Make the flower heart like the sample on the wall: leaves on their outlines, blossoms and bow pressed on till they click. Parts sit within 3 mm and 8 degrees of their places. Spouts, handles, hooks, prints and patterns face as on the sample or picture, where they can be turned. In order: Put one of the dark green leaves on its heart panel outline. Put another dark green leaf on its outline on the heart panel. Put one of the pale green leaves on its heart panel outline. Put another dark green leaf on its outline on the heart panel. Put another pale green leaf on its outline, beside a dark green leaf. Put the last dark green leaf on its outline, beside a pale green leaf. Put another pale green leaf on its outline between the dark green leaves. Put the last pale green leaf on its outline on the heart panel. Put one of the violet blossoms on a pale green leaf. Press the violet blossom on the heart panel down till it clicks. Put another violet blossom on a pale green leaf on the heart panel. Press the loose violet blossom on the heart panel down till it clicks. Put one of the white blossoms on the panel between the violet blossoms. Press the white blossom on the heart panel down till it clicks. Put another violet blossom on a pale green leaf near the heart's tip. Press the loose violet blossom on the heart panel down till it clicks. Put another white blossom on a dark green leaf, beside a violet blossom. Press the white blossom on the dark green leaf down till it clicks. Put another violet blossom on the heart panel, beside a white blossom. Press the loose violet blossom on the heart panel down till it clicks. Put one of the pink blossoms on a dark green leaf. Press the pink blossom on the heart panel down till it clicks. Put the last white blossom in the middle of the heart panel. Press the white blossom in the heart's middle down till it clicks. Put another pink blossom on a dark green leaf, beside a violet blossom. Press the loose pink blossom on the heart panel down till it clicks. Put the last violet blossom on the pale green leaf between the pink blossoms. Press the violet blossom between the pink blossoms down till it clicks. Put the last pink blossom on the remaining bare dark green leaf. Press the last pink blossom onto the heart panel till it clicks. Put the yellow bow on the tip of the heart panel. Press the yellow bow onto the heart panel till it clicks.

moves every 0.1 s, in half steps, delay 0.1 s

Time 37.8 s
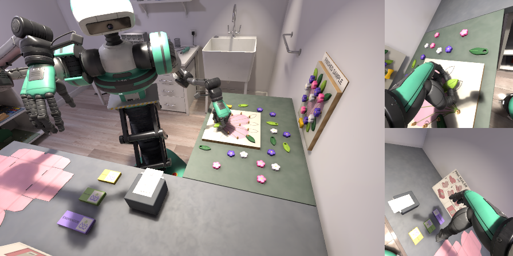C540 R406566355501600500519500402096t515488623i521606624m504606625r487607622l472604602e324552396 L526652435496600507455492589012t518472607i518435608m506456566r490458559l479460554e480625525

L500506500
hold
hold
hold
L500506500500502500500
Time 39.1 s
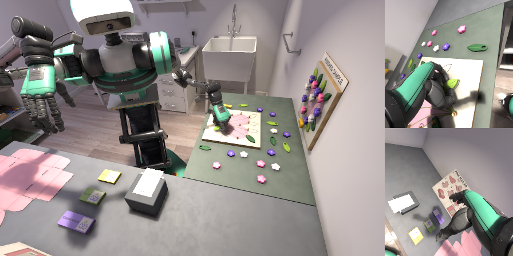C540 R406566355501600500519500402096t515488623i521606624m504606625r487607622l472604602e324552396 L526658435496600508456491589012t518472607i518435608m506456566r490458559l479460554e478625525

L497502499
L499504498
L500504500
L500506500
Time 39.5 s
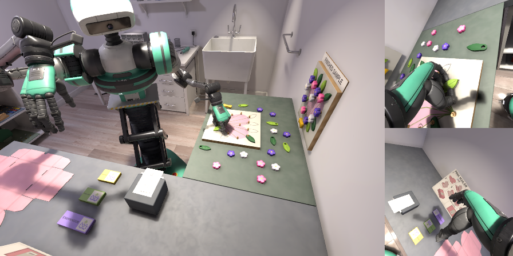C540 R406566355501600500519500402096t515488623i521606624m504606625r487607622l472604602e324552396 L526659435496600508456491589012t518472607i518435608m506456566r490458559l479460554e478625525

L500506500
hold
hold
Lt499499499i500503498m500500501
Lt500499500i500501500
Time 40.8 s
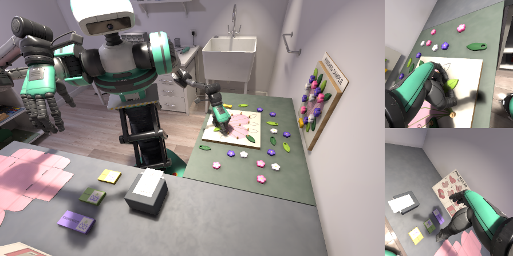C540 R406566355501600500519500402096t515488623i521606624m504606625r487607622l472604602e324552396 L526660435496600507456491589018t517476607i518431608m506456569r490458561l479461555e478625525

Lr500500502l500500502
hold
Lr500501502l500500501
L500492500l500500501
L500482500t500497500i501503500r500502502l500499501
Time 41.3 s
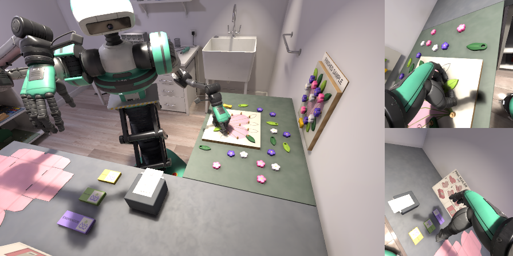C540 R406566355501600500519500402096t515488623i521606624m504606625r487607622l472604602e324552396 L526660435496600507456491589018t517476607i517430608m506456574r490458564l479462558e478625525

L499468490500496500500t500495500i501505500l500499501
L499462477500490500500
L501464456499478498500t500497500i500505500e523526453
L497472438499468498500t500498500i500503500
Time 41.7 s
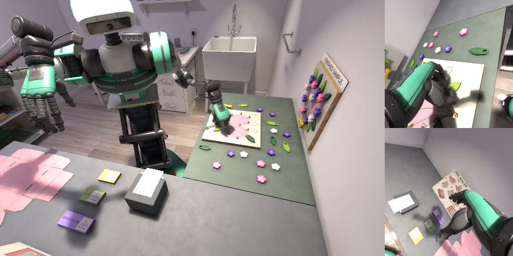C540 R406566355501600500519500402096t515488623i521606624m504606625r487607622l472604602e324552396 L525654433496600507453492588012t517472607i518434608m506456574r490460566l478461559e480626523

L490484430499462498500
L485494433499462498500
L475498443497460499500t500500499i500503499
L466500454497460499500t500499500i500501500
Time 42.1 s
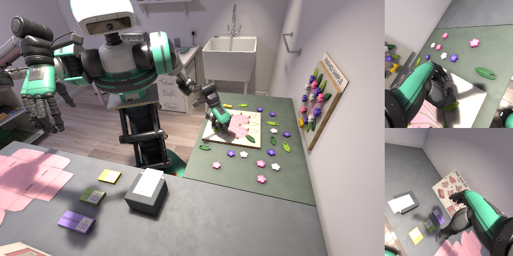C540 R406566355500600500519500402096t515488623i521606624m504606625r487607622l472604602e324552396 L524650419495600505432493573009t517470607i518437608m506456574r490460566l478461559e485633509

L457504463499460496500t500500499i500501499
L449510472499462496500t500499500i500499500
L446520482499464498500
L450530489499468498500
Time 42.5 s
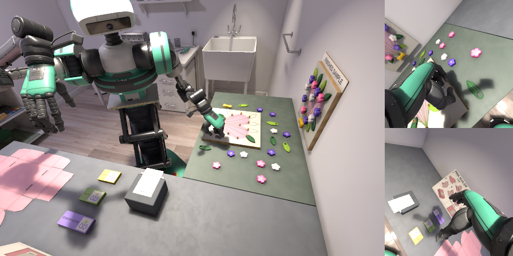C540 R406566355500600500519500402096t515488623i521606624m504606625r487607622l472604602e324552396 L516651411496600502414496551007t517470606i518438607m506456574r490460566l479461559e482638499

L465532495501478497500
L479526498500488500500
L490520501500494500500
L498514501
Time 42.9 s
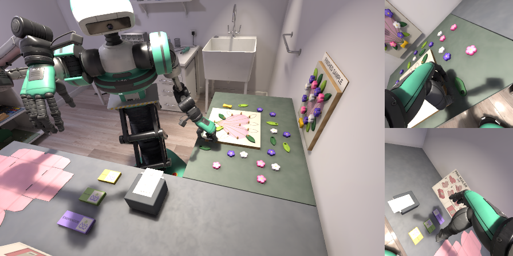C540 R406566355501600500519500402096t515488623i521606624m504606625r487607622l472604602e324552396 L509657409497600502407497536007t517469606i518438607m506456574r490460566l479461559e476640496

L500508500
hold
hold
hold
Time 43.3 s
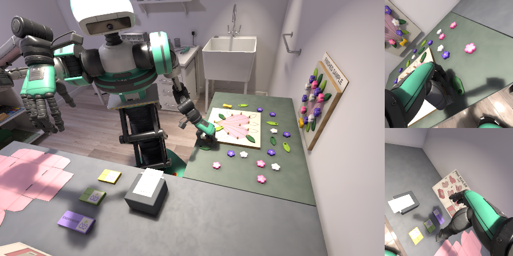C540 R406566355501600500519500402096t515488623i521606624m504606625r487607622l472604602e324552396 L508659409497600501406497534007t517469606i518438607m506456574r490460566l479461559e475640497

L501514504
L499528504e501496516
L499530504e507494517
L500518500e514494510
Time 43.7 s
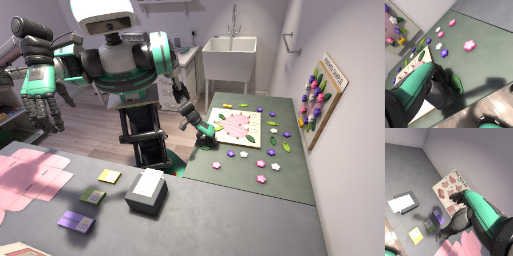C540 R406566355501600500519500402096t515488623i521606624m504606625r487607622l472604602e324552396 L508663410497600501406497534007t517469606i518438607m506456574r490460566l479461559e475639499

L498508492e512498498
L493502485
L493500483
L493498485
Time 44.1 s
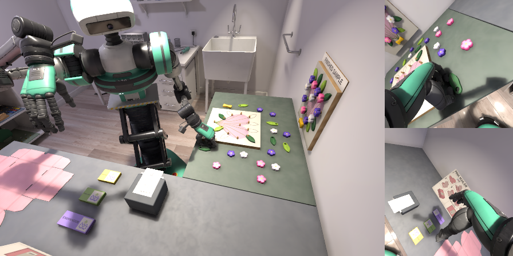C540 R406566355501600500519500402096t515488623i521606624m504606625r487607622l472604602e324552396 L507665408497600501406497534007t517469606i518438607m506456574r490460566l479461559e477639499

L497498490
hold
L500500500
hold
hold
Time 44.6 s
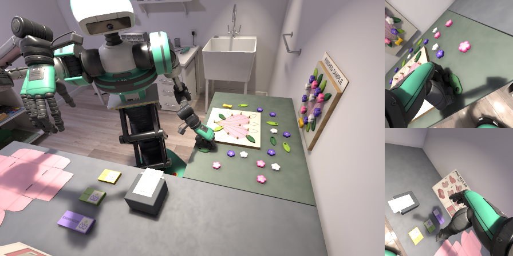C540 R406566355501600500519500402096t515488623i521606624m504606625r487607622l472604602e324552396 L506665407497600501406497534007t517469606i518438607m506456574r490460566l479461559e477639496

L500496500
L501492502
L501486502
L501480502t500503500i499497500
L500470500500508500500t500508500i499492500
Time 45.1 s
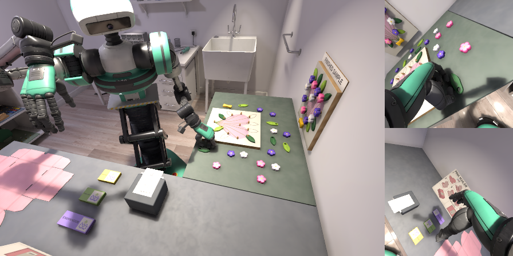C540 R406566355501600500519500402096t515488623i521606624m504606625r487607622l472604602e324552396 L507663407497600501406497534007t517469606i518438607m506456574r490460566l479461559e477640496

L499460498501516502500
L499454498501524502500t499505500
L499454498501532502500
L497468497501538502500
